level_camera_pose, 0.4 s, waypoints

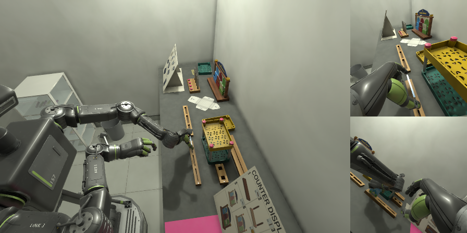R -174 645 457, 52 83 18, 79 -55 27, 39, tips 15 20 124, 23 74 125, 7 74 125, -10 40 66, -21 39 59. L 22 829 647, 51 86 5, 8 1 -100, 59, tips 15 4 125, 15 -97 125, 6 -44 74, -10 -40 66, -22 -39 59. Base. Camera 925, -6 69 72, 100 8 0
R457661364552583518579445527039t500500500i500500500m500500500r500500500l500500500 L506707412551586505508501400059t500500500i500500500m500500500r500500500l500500500 B500500500

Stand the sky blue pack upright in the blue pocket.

R456661364552583518579445527039r500500499l500500499 L505708412550586505508501400042t500489500i500513500
